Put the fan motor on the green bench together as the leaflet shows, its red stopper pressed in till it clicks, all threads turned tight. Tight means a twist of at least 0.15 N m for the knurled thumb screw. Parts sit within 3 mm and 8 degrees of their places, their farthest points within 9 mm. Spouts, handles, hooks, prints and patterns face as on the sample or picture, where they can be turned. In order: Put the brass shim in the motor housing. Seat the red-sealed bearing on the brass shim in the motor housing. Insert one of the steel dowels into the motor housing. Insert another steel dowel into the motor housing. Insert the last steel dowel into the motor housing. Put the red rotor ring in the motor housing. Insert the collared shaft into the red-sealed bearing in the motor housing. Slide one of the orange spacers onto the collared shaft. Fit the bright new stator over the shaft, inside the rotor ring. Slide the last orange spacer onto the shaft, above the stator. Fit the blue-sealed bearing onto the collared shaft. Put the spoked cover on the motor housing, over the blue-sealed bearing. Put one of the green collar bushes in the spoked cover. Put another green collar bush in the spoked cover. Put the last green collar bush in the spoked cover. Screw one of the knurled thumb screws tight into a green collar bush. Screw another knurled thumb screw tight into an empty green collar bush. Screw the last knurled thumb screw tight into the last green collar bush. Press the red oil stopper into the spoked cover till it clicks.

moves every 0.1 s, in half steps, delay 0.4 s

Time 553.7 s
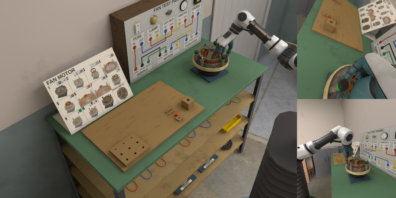C542 R594734595500600500408500461016t515525624i515568625m506544574r490540566l479539560e662707546

R504496498t500505500i499497500
Rt500505500i500496500
Rt500504500i500496500
Rt500504500i500501500
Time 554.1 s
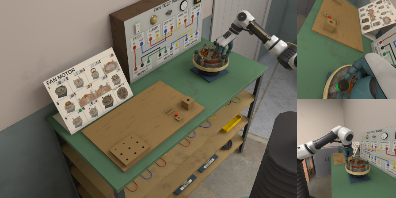C542 R594734595500600500408500460016t515525624i515568625m506544574r490540566l479539560e661707546

Rt501503499i501496499
Rt502516494i503483494m500500498r500500498l500501498
Rt503528488i505471488m500500497r500500497l501500497
Rt504532485i506467485m500500497r500500497l501501497
Rm500500497r500500497l501501497
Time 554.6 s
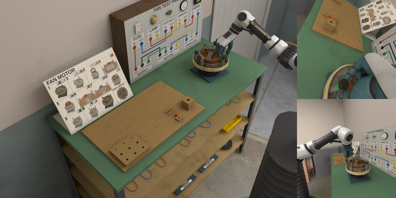C542 R594734595500600500408500460009t515531624i515566625m506544574r490540566l479539559e661707546

R502494497500502500500i505469486m500500497r500500497
R502496497501528498500t504531486m500500497r500500497l500500498
R502496497501560498500m500500497r500500497l500500498
R502496497500580500500
R502496497501584503500m500500497r500501497l500501498
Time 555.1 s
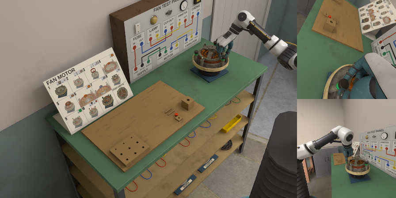C542 R594735595500600500408500461006t515533624i515564625m507544570r490540562l479540556e661707546

R502496497502584501500
R500496496500584500500m500500497l500501498
R499496497500586500500
R499496497500586500500m500501498r499501499l500501499
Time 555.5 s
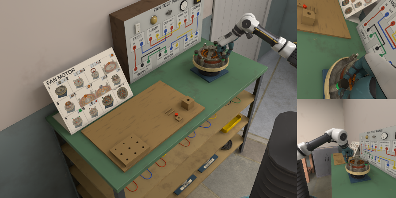C542 R594735595501600500400501501006t515533624i516564625m507544567r490540559l479540553e673708545

R499496497500586500500
R499496497500586500500
R501496498500586500500r500502499
R501496498501586498500
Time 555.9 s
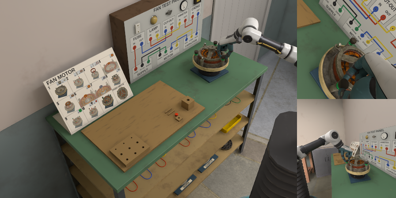C542 R595735594500600500418500557006t515533624i516564625m507544564r490541557l478541551e681711542

R501496498501586498500
R499496497499584497500t504528489i504474489
R499494497499558497500t501512496i501489496
Rt500499500i501501500
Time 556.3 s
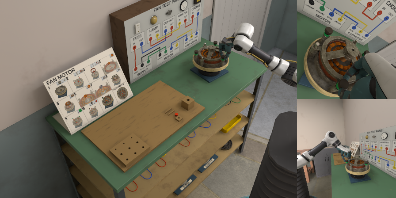C542 R595735594499600500464500593007t515532624i516563625m507545563r490543556l478542551e666724534

Rt500498500i501503500
R501496498500500500500t501497500i501504500
hold
R499496497500498500500i500499500
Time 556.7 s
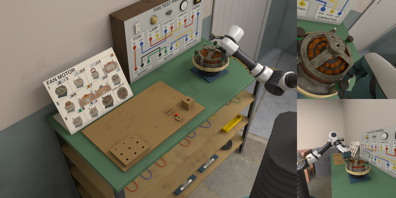C542 R594735594500600500509500600008t515531624i515563625m507545563r490543555l478542551e645729526

R501496498500468500500
R503498499500432500500t500498500i500499500m500499504r500500503l500499503
R506498499500406500500i499501500m500499506r500498505
R504496498500400500500t499498500r500498505l500499503
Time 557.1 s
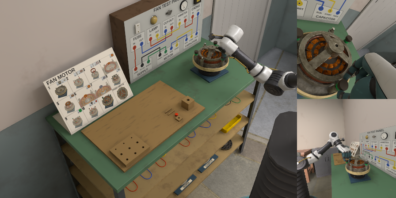C542 R594734594500600500512500599014t515527624i516568625m507545563r490543555l478542551e644729526

R500494496500398500500m500500505r500500503l500500503
R496494495499400502500m500500502r500500502l501498503
R496494495499404502500i500501500m500500502r500500502l501499504
R498496496499406502500m499500502r500500502l501499503
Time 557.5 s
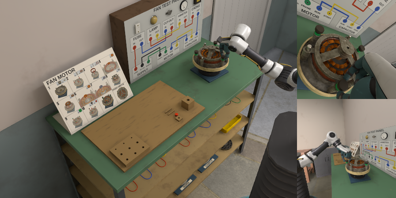C542 R595735595501600500465500594014t516526624i516567625m507544567r490542559l478541553e659727531

R499496497499406502500r500500502
R500494500499410502500m500500502r500500502l500500501
R500494500499408502500m500500502l500500501
R498496499499404502500m500500502r500499501
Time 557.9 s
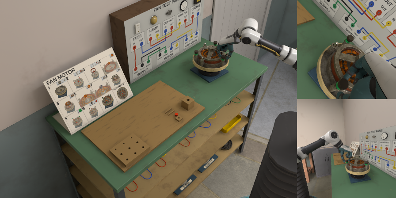C542 R595735594501600501414501551016t515525624i515568625m507544571r490542563l478539557e679713541

R496496495499418502500r500499501
R497496493500454500500i499499500
Rr500499501
hold
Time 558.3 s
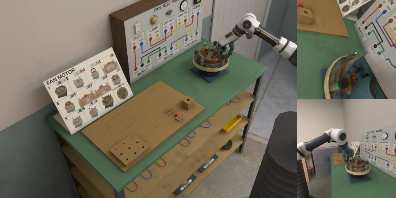C542 R595734595501600500401501489016t515525624i515569625m506543573r490542565l478539559e674708545

hold
hold
R499496497500500500500
Rt500504500i500497500
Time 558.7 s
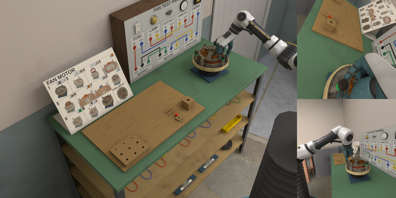C542 R594734595500600500408500460016t515525624i515569625m506543574r490540566l478539559e661707546

hold
R500496496t500504500i500496500
Rt500504500i500496500
R501498498500516500500
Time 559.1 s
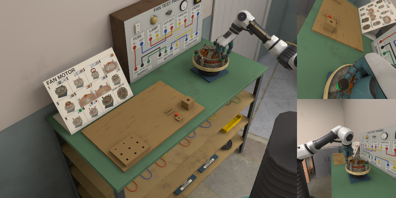C542 R594734595500600500408500461016t515525624i515569625m506543574r490540566l478539559e661707546

R501498498500546500500t500499500i500499500
R502496497502572501500t501511497i502489497m500500499r500500499l501500499
R503496495502584501500t502524491i504477491m500500497r500500497l501500497
R503496495500586500500t504533486i506468485
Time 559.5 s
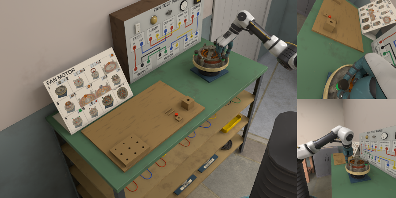C542 R594734595500600500408500461010t515530624i515565625m506543574r490540566l478539559e661707546

R500496496500584500500t505530486i506468485m500500497r500500497l500500497
R499496494502586501500t506530487i506468485m500500497r500500497
R499496494502586501500m500500497r500500497l501500498
R499496494500586500500t507531486m500500497r500500497l501501498
